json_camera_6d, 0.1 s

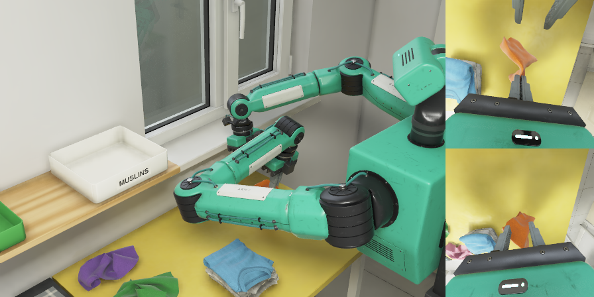R 83 62 1794, 15 93 34, 72 -34 61, 40. L 160 112 1723, -15 78 61, 72 -34 60, 3. Base. Camera 1907, 0 -87 -49
{"right": {"position": [0.083, 0.062, 1.794], "rotation": [-0.680, -0.159, 0.716, 0.719, -0.339, 0.607], "gripper": 0.040}, "left": {"position": [0.160, 0.112, 1.723], "rotation": [-0.676, -0.529, 0.514, 0.722, -0.336, 0.605], "gripper": 0.003}, "base": [0.000, 0.000, 0.000]}

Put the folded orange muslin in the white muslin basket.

{"right": {"position": [0.073, 0.048, 1.805], "rotation": [-0.680, -0.161, 0.715, 0.719, -0.338, 0.607], "gripper": 0.040}, "left": {"position": [0.160, 0.112, 1.723], "rotation": [-0.676, -0.529, 0.514, 0.722, -0.336, 0.605], "gripper": 0.005}, "base": [0.000, 0.000, 0.000]}
